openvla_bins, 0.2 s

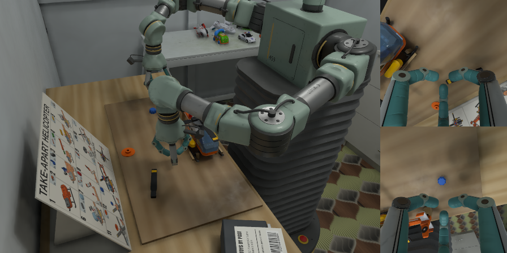R -140 -159 1178, -2 81 58, 45 -51 73, 22, tips 0 -19 133, 16 9 132, -16 10 132. L -50 93 894, 6 78 63, 13 62 -78, 22, tips 0 19 132, 16 -9 132, -16 -9 132. Base. Camera 686, 2 -81 -58

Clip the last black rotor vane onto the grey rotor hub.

128 128 128 128 128 128 39 128 128 128 128 128 128 128 128 128 116 144 120 128 85 99 40 128 128 128 128 128 128 128 128 128 128 128 128
